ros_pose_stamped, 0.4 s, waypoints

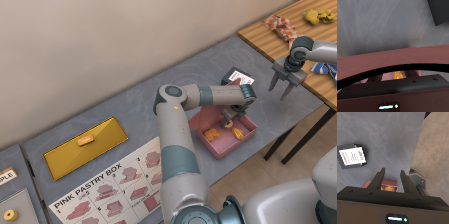R 614 -289 182, 0 0 -100, -90 -43 0, 56. L 590 -76 32, 12 6 -99, 42 -91 -1, 55. Base. Camera 21 293 1057, 55 -8 -83, -17 -98 -2
right_pose: {position: {x: 0.6142, y: -0.2894, z: 0.1820}, orientation: {x: 0.844, y: -0.536, z: 0.001, w: 0.000}}
right_gripper: {position: 0.0560}
left_pose: {position: {x: 0.5902, y: -0.0758, z: 0.0315}, orientation: {x: -0.974, y: -0.217, z: -0.068, w: 0.018}}
left_gripper: {position: 0.0551}
base: {forward: 0.0000, left: 0.0000, turn_left: 0.000}

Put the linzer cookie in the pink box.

right_pose: {position: {x: 0.6141, y: -0.2894, z: 0.1823}, orientation: {x: 0.844, y: -0.536, z: 0.001, w: 0.001}}
left_pose: {position: {x: 0.5903, y: -0.0762, z: 0.0179}, orientation: {x: -0.974, y: -0.217, z: -0.070, w: 0.015}}
left_gripper: {position: 0.0621}
base: {forward: 0.0000, left: -0.0001, turn_left: 0.000}
